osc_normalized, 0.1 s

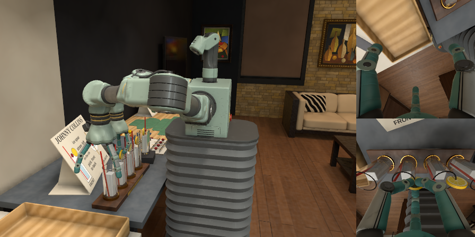R 410 95 184, -7 0 -100, -51 -86 4, 9, tips 0 -12 145, 8 2 146, -14 7 147. L 320 440 272, 0 0 -100, 0 -100 0, 142, tips 0 82 147, 71 -41 147, -71 -41 147. Base. Camera -93 1225 670, 20 -94 -26, -98 -21 1

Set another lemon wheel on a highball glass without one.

[0.002, 0.003, 0.058, 0.000, 0.000, 0.000, 0.63, 0.000, -0.034, 0.003, 0.045, 0.029, -0.001, -0.029, 0.018, -0.001, 0.000, 0.000, 0.000, 0.000, 0.000, 0.000, -1.00, 0.000, 0.000, 0.000, 0.000, 0.000, 0.000, 0.000, 0.000, 0.000, 0.000, 0.000, 0.000]
